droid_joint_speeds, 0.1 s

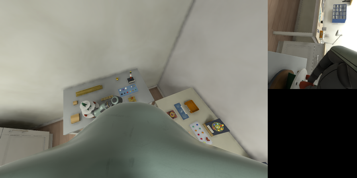R joints -25 -10 106 63 -87 -145, 320 343 916, 32 74 -60, -90 44 6, 0, tips 19 42 148, 22 68 150, 8 54 76, -14 51 67. Torso joints 755. Base. Camera 96 -1 1718, 49 0 -87, -1 -100 0

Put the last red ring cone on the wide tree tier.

[0.00, -0.04, -0.03, 0.03, 0.06, -0.11, 1.00, 0.000, 0.000, 0.000, 0.000, 0.000, 0.000, 0.000, 0.000, 0.000, 0.000, 0.000, 0.000, 0.000, 0.000, 0.000, 0.00]
